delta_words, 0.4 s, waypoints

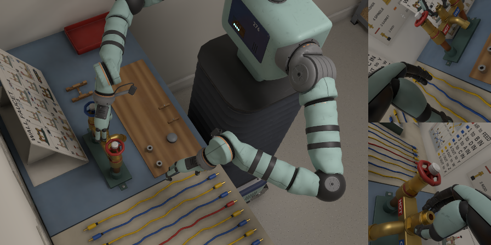R -125 1293 719, 0 100 -1, -20 -1 -98, 26, tips 13 19 105, 20 57 105, 5 58 105. L 120 1305 595, 0 100 0, 98 0 18, 71, tips 13 2 105, 20 -81 105, 5 -81 105. Base. Camera 1458, 8 86 51, 100 -9 0

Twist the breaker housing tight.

R right 0 cw 12 close 21t505541479i498479493m499480491 L right 0 open 1i500500500m500501500 B500500500
